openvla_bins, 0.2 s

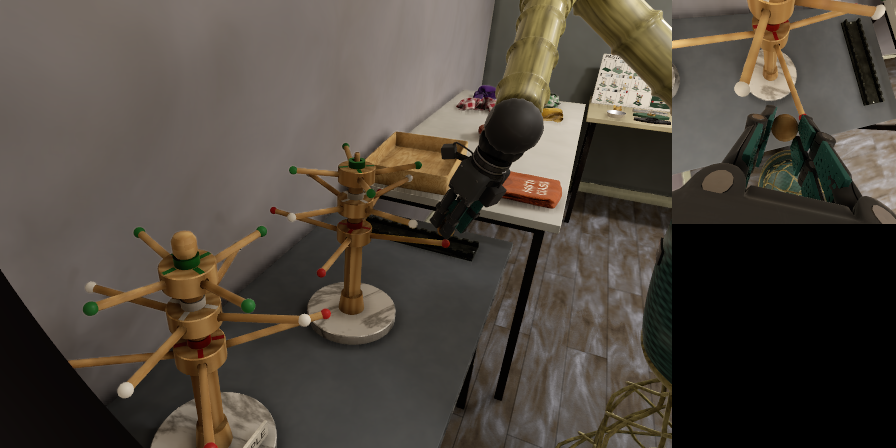R 221 -6 919, -25 64 73, 82 -26 52, 31. Camera 756, 2 -88 -47

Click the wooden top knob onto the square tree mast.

111 89 128 127 137 133 0
